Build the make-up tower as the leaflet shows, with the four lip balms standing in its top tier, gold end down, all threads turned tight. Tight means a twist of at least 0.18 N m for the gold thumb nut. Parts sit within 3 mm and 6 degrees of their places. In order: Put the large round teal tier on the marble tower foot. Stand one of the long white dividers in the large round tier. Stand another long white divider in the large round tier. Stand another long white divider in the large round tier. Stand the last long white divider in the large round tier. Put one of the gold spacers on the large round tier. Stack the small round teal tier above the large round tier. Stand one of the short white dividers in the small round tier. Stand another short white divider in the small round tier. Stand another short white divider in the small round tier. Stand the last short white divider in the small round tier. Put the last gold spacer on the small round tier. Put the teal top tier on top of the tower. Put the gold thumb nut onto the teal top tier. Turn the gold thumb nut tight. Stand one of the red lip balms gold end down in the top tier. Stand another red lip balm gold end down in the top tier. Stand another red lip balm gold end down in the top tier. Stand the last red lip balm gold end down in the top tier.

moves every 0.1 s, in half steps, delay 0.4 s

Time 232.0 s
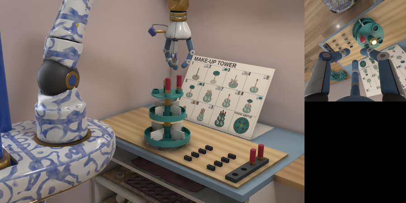C518 R524570583500600499529501596031t500476646i520512646m480512646e460486538

R578568451500510498500
R578570451500510498500
R574570453500510498500
R574572453500510498500
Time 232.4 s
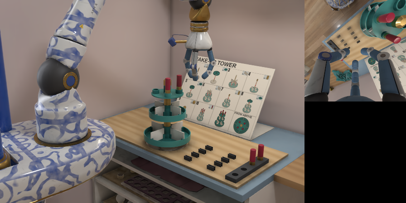C518 R541578572500600499535501594032t500476646i521512647m479512646e470491541

R574572455500514498500
R574572455500520498500
R572574457502522498500
R568578459502518498500
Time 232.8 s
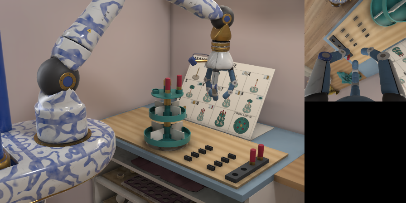C518 R557592562500600499542501591033t500476646i521512647m478513647e484500543

R562580465500516498500
R550576472500512498500
R532560482500508498500
R516542492
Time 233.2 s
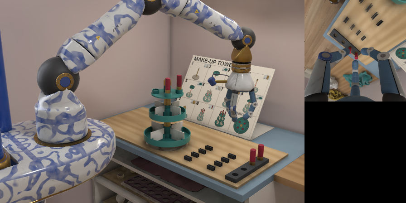C518 R572608552500600499553501585033t500476646i521512647m478513647e498514541

R506522498500502498500
hold
hold
hold
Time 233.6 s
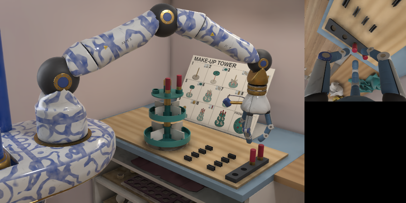C518 R583623546500600499560501580033t500476646i521512647m478513647e509528539

hold
R500508500
R498518500
R498528500500500498500
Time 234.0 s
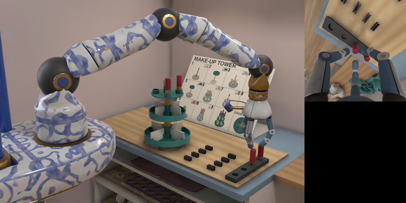C518 R584626545500600499561500580033t500476646i521512647m478513647e509530539

R500530500e504514506
R500526500e504516508
R500520500
R500512500
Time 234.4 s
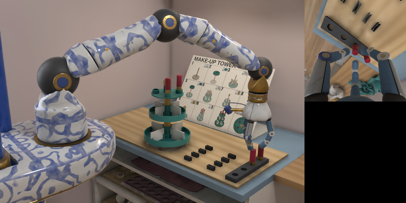C518 R584628546500600499561500580033t500476646i521512647m478513647e510531539

hold
hold
Rt500502501i497498500m503498500
Rt500507501i495497500m505497500
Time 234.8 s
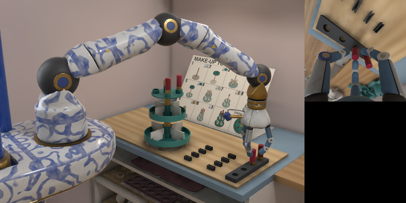C518 R584633545501600499561500580033t500476646i521512647m478513647e510534540

hold
Rt500506500i495497500m505497500
Rt500504500i495497500m505497500
Rt500506497i493496496m508495496
R500496500t500502500i498499500m503498500
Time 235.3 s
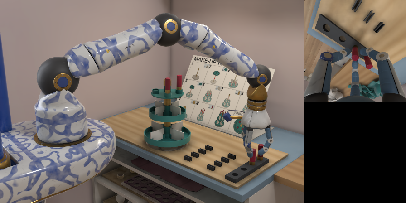C518 R584634545501600499561500580026t500479647i519511647m481511647e511534540

R500484500m501499500
R498468502t500501500i499500500m501499500
R494446512t500504498i494497497m506496497
R490428526t500506496i492495495m509495495
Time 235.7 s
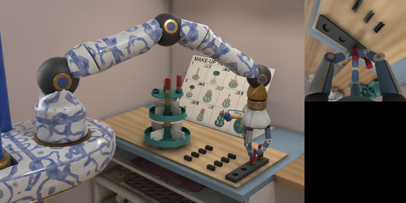C518 R584634545501600499561500580016t500485646i514508646m486508646e511534540

R484418548500502500500t500504498i495497497m506497497
R477416564
R473420574500504502500t500505498i494497497m507496496
R469424578t500507497i492495496m509495495
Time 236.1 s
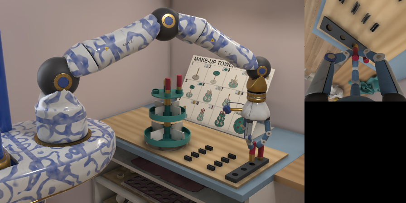C518 R583625547502600499560500580016t500485647i514508646m486508647e509530540

R467428582500502502500
R463430584502502500500m508495496
R459432582502504500500
R455434580500504502500
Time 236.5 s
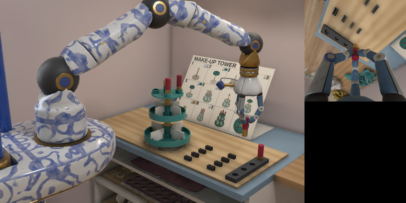C518 R578609560501600499562500578015t500485646i514508646m487508646e502522544

R451436580
R445440578500504502500e462484532
R435444571
R427446567500504500500
